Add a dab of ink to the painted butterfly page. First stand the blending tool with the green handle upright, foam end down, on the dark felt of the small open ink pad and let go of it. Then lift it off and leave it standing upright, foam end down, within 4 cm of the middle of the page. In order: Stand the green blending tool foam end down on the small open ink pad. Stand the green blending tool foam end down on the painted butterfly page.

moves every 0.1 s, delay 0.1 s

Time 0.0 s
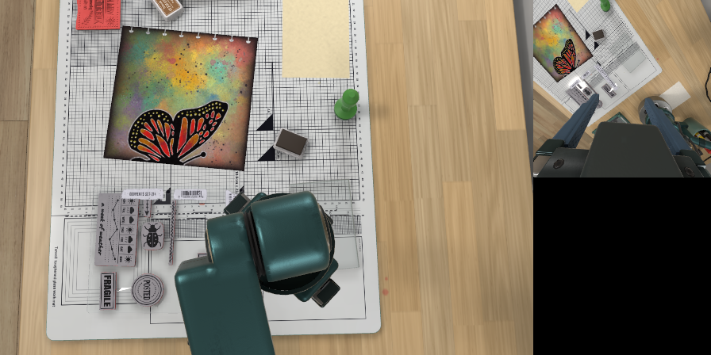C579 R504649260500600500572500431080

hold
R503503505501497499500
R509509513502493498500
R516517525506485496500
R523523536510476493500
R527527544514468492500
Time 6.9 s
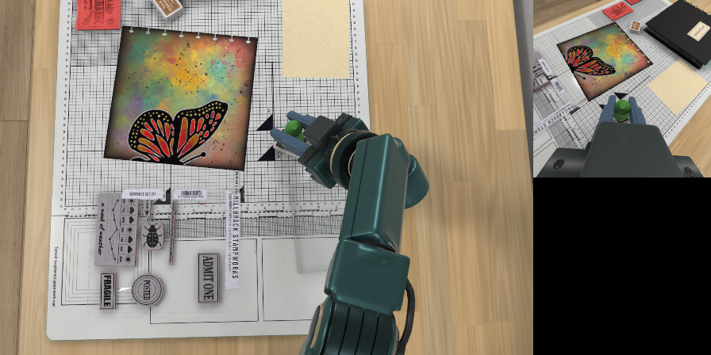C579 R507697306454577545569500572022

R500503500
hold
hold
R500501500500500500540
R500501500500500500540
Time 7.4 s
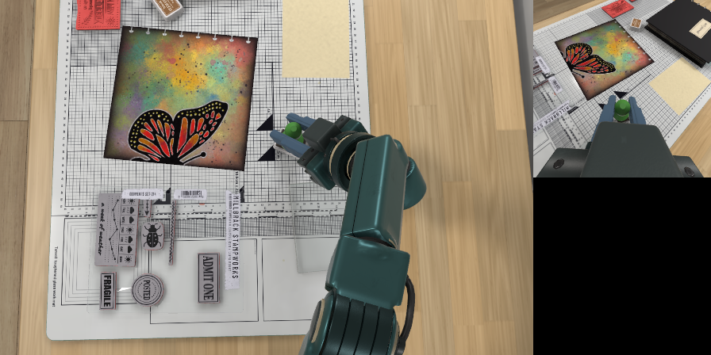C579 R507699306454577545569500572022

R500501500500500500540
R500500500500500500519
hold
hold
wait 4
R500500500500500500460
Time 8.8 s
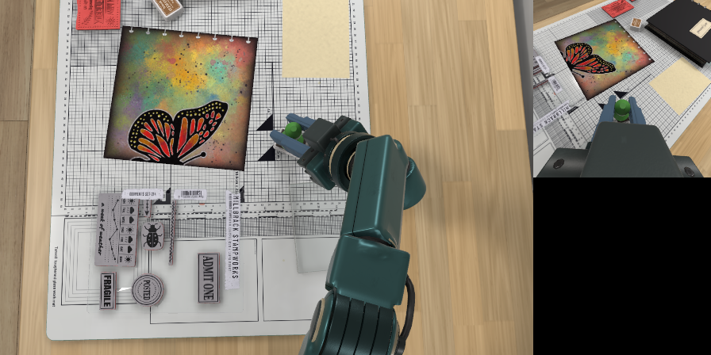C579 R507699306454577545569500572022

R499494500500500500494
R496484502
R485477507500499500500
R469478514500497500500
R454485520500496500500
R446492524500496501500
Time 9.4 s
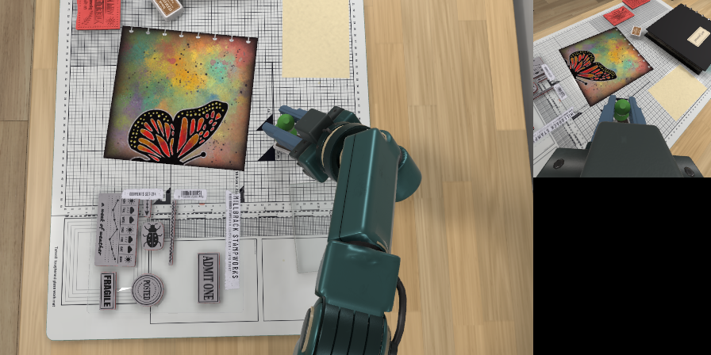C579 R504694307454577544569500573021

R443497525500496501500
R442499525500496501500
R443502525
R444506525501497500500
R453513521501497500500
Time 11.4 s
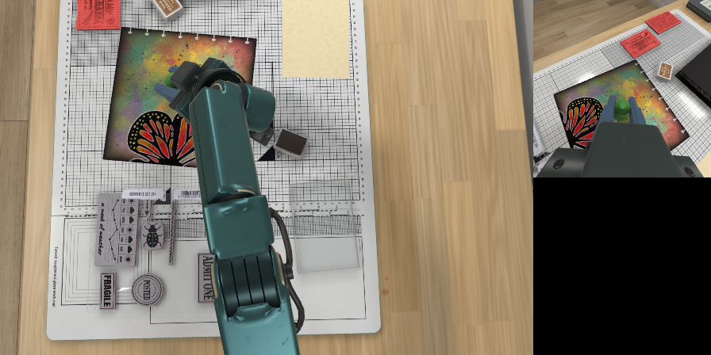C579 R466703324450577540562500579021

hold
hold
hold
R500500500500500500534
hold
hold
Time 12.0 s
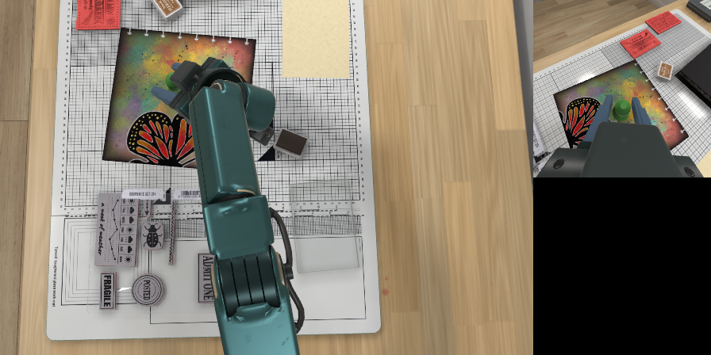C579 R466702324450577540562500579048

hold
R501498499500500500525
R507490495
R514478490
R520463483
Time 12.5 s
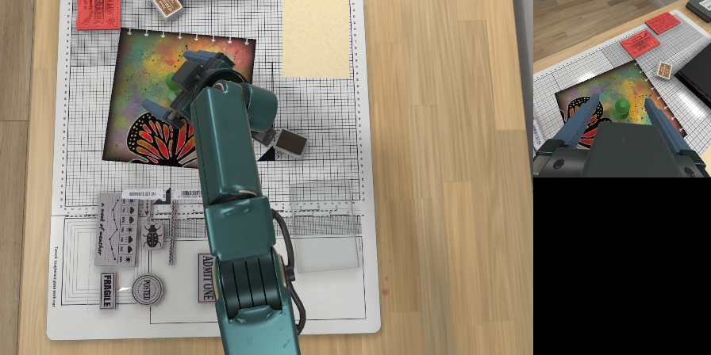C579 R467701323450577540562500579080

R523451479
R521443479
R517440480
R512445484
R509455487
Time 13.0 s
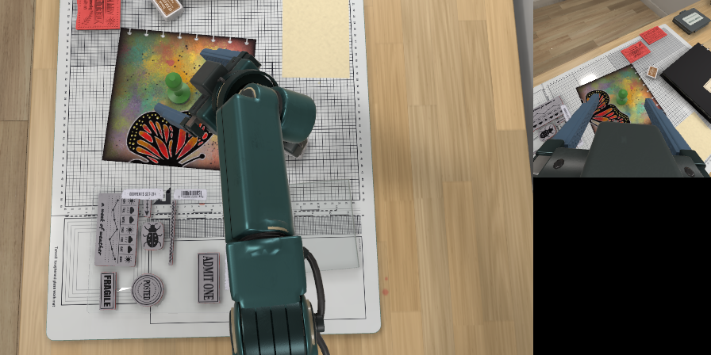C579 R475679315450577540562500578080

R506471492
hold
hold
hold
hold
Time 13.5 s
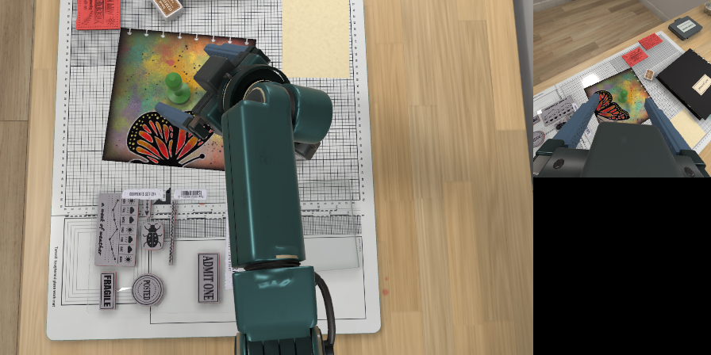C579 R477670312450577540562500579080

hold
hold
hold
hold
hold
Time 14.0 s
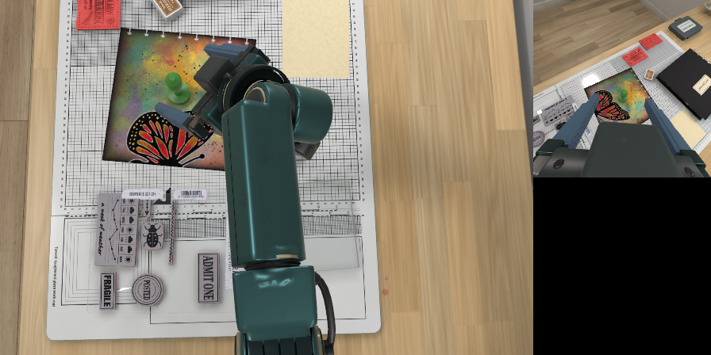C579 R477670312450577540562500579080

hold
hold
hold
hold
hold
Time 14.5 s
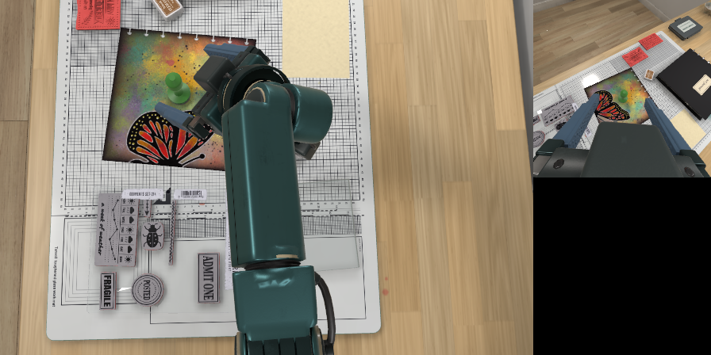C579 R477670312450577540562500579080

done
